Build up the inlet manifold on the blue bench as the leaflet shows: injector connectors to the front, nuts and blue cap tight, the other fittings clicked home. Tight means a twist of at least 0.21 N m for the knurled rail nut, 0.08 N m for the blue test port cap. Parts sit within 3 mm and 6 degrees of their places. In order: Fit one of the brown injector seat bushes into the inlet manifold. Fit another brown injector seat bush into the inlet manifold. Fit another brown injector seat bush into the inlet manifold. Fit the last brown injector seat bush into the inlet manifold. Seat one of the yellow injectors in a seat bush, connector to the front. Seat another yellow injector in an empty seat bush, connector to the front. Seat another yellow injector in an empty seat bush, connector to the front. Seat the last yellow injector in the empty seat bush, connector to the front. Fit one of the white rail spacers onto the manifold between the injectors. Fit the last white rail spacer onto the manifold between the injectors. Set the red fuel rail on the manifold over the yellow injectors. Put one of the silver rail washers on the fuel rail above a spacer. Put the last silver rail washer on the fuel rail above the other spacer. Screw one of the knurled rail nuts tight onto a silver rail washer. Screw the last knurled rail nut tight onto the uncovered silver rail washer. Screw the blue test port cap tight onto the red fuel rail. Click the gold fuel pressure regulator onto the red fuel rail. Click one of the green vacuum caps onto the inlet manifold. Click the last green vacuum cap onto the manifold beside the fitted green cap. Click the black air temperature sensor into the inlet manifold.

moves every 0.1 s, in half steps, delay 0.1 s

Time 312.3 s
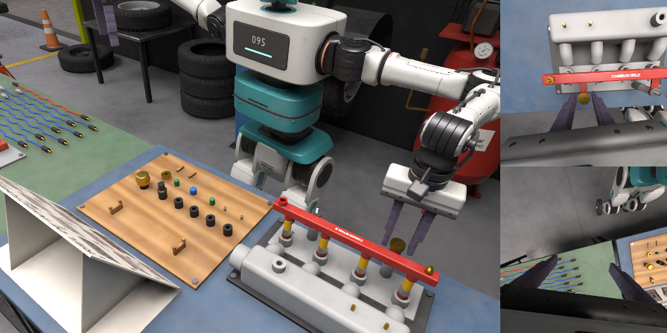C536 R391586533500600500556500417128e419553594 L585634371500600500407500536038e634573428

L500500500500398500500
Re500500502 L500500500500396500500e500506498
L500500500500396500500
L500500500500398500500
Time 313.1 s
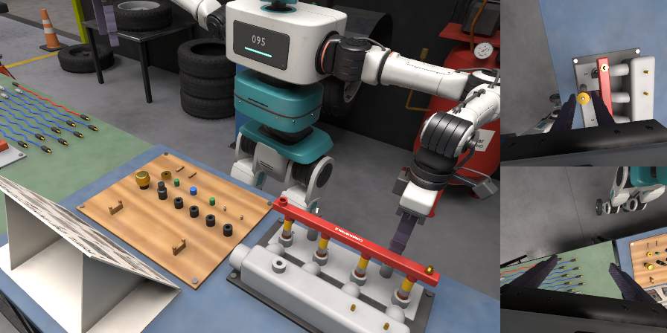C536 R391586533500600500556500417128e419553594 L585634371500600500463500407038e634573428

L500500500500398500500
L500500500500398500500
L500500500502396500500
L500500500502396500500e500504498
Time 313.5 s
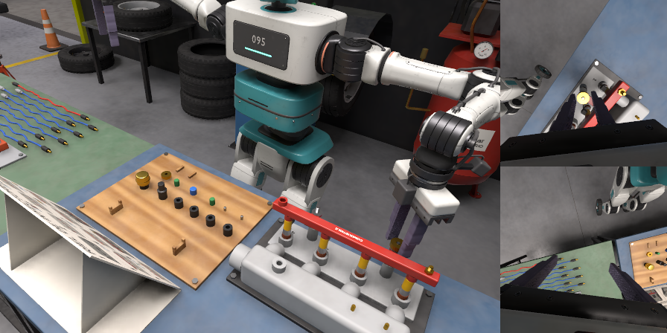C536 R391586533500600500556500417128e419553594 L585634371500600500539500408038e634573428

L500500500500398500500
L500500500500398500500
L500498500500396500500
L500500500500396500500
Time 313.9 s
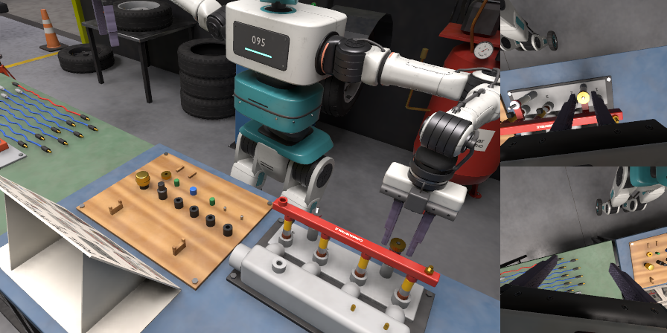C536 R391586533500600500556500417128e419553594 L585634371500600500593500463038e634573428

L500500500500398500500
L500500500500398500500
Re500500502 L500500500500398500500e500506500
L500500500500398500500
